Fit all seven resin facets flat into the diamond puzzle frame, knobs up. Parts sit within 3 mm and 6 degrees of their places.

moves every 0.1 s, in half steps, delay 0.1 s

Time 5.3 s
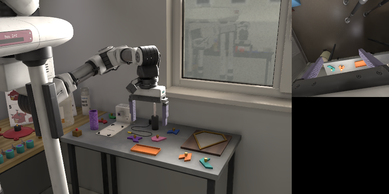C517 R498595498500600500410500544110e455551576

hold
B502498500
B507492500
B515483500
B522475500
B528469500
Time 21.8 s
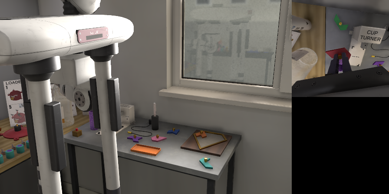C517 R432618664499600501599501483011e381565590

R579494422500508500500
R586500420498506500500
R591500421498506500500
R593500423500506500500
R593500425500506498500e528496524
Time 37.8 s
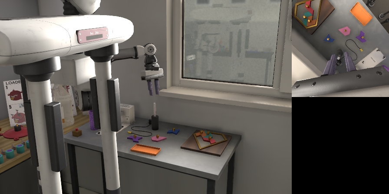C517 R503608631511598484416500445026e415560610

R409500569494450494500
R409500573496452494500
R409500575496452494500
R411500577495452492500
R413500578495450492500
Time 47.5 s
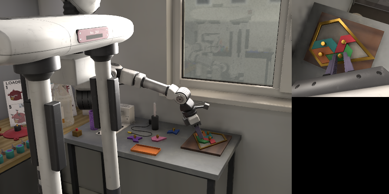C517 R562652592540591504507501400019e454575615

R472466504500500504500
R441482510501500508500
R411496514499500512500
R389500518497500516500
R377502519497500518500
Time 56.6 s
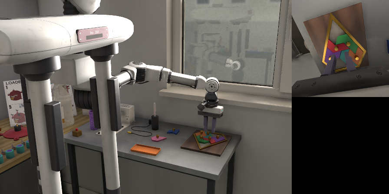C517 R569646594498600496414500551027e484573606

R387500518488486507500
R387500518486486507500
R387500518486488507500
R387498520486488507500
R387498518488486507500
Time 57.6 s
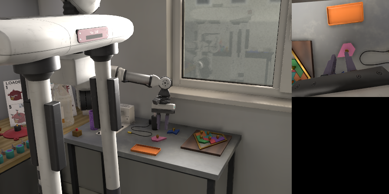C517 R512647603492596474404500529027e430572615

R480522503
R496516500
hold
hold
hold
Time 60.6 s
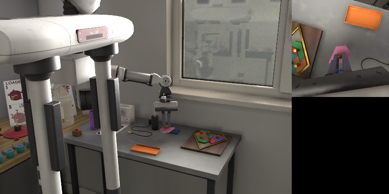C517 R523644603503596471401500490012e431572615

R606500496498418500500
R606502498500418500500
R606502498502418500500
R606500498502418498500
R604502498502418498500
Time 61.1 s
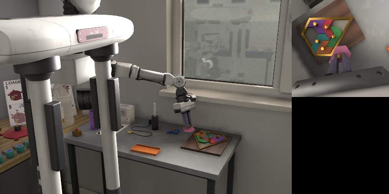C517 R551644602521596480433499425012e448569616

R602502501500418500500
R600502503500418500500
R596502503502422500500
R578504502502436500500
R558506502502452500500
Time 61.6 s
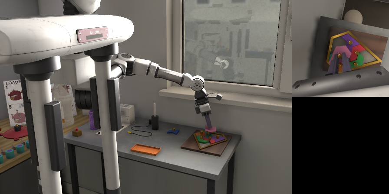C517 R577644602529596499499499400012e470564611

R532520502502472500500
R512532501
R500532500
R498522502
R500510500
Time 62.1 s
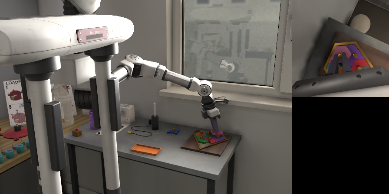C517 R583649602529595505516500401012e480565607

hold
R500500500
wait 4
R502500502
hold
R502502500
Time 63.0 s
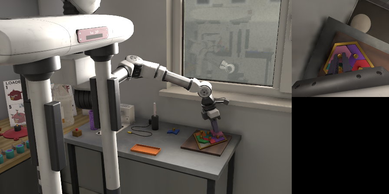C517 R583650603529596505516500401012e480566607

R500504500
R500508500
R500510500
R500512500
R500512500
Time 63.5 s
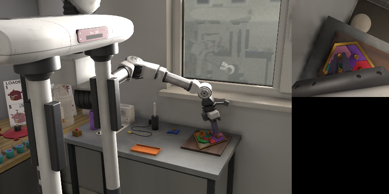C517 R583652603529596505516500401012e480567607

R500508500
R500502500502500500500
R500500500
hold
R500500500500500500510
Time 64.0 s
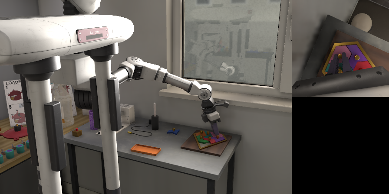C517 R583654603529595506516501401012e481568607

R500500500500500500508
hold
hold
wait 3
R500494500
R500486500
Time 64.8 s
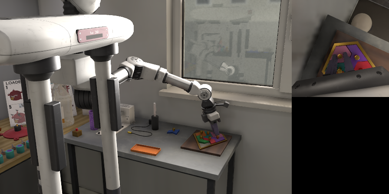C517 R583654603529595506516501401020e481568607

R498474500
R492464501500502500507
R470468504498508504500
R439484510499518510500
R409498517499528514500
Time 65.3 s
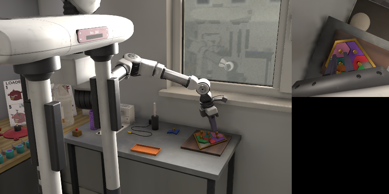C517 R579647603528596504512501401027e478564608

R387500520499536516500
R376500529499538520500
R372500537501538520500
R379502551503540520500
R388502564503540520500
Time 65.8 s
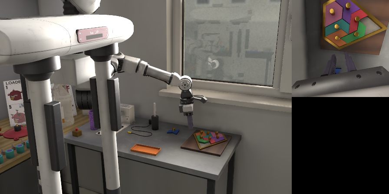C517 R548647611513599499479501402027e458560613

R411508567503534518500
R436518559505526514500
R463524539505516510500
R483522519
R496516506500502502500
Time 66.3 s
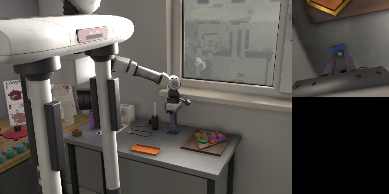C517 R530650624500600501457501410027e446560614

hold
hold
hold
R498510500
R498522502
R498528502
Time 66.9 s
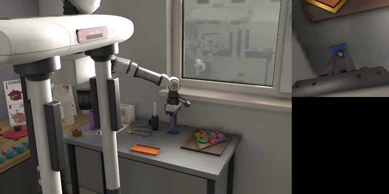C517 R530652625500600501456500410027e447562615

R500524500
R500516500
R500506500
hold
R500500500500500498473
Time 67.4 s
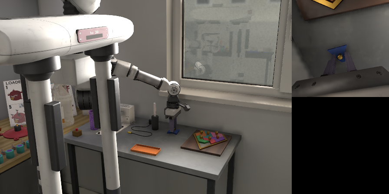C517 R530658625499600501456500410027e447564615

R500500500
R500500500500500500500
hold
hold
hold
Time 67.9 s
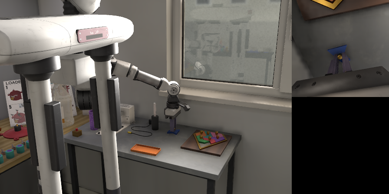C517 R530658625500600501456500410012e447564615

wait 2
R500490500
R500478500500502500500
R504456494500510500500
R509442485500522500500
R520448474500542500500e510470493
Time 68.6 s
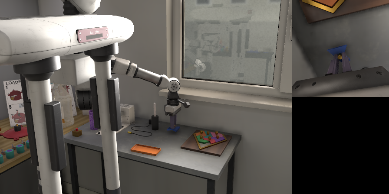C517 R531651624500600501452501412012e446562615

R527466464500560500500
R533482458500572500500
R533494456500576500500
R533500454498576500500
R533500454498574500500
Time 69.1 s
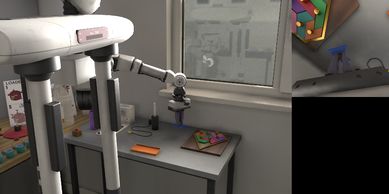C517 R538645614500600501411500454012e451559614

R533500456500576500500
R533500456500576500500
R535500453500576500500
R535500453500576500500
R533500456500576500500
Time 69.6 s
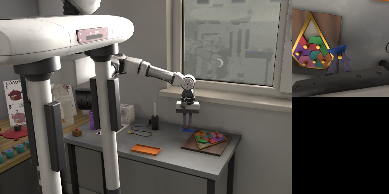C517 R547645602500600500402500521012e460562613

R533500456500576500500
R533500456498576500500
R533500456500576500500
R533500456500576500500
R533500454500576500500
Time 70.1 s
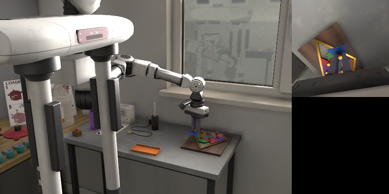C517 R556645590499600501438499579012e470565611

R533500456500574500500
R533500458500572498500
R527500464500560498500
R518504475500544500500
R509518485500524500500
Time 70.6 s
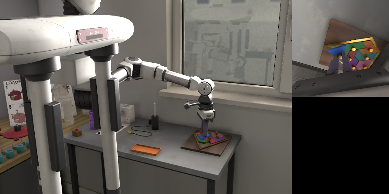C517 R564645579500600501495499600012e479567608

R504530494
R502530498500502500500
R500522500
R500512500
hold
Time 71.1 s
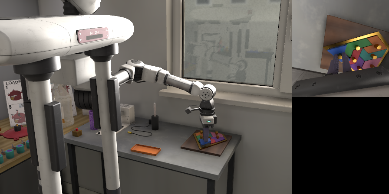C517 R565651578500600501503499600012e482571607

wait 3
R500502502
R500506502
R500508502
R500510500
R500512500
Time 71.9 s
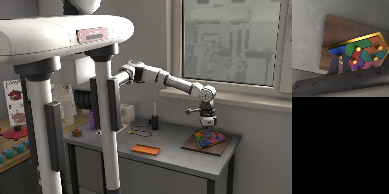C517 R565653578500600501502499600012e482572607

R500512500
R500508502
hold
R500500500
hold
R500500500500500500510
R500500500500500500508
hold
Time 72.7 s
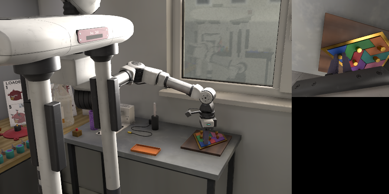C517 R565655578500600501502499600012e482573607

hold
hold
hold
R500498500
R500490500
R500476500500500500540
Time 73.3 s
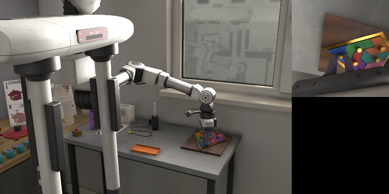C517 R565655578500600501502499600020e482573607

R498448502500500500540
R496420502500500500540
R492402503500500500540
R488402503500500500540
R490424503500500500527
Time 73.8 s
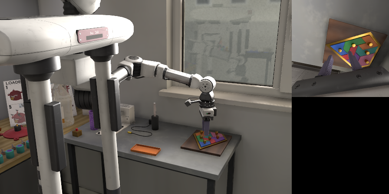C517 R564639579500600501502499600053e480565607

R492452503
R496478502
hold
R500500500
hold
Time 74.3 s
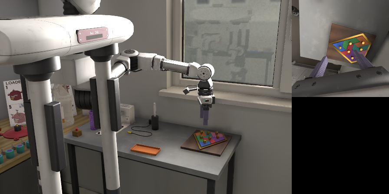C517 R562627579500600501502499600080e477559607

hold
hold
hold
hold
hold
